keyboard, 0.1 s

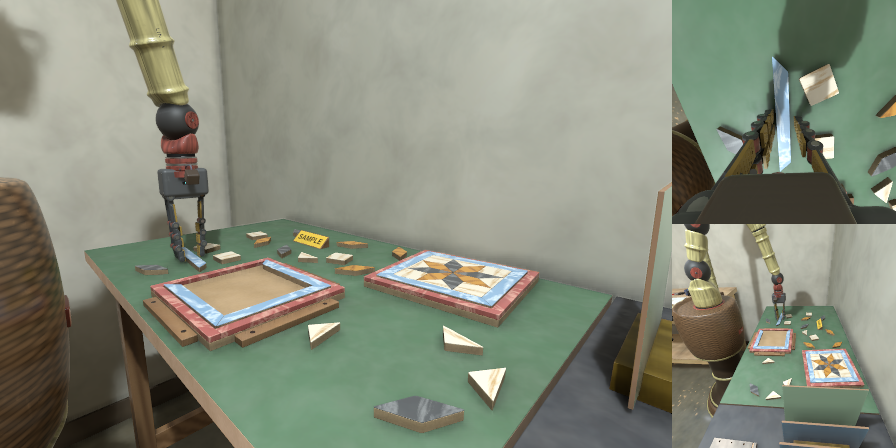R -329 213 762, 1 100 0, 79 0 61, 32. Camera 1059, 0 20 98, 100 0 0

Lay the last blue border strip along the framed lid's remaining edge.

> x15
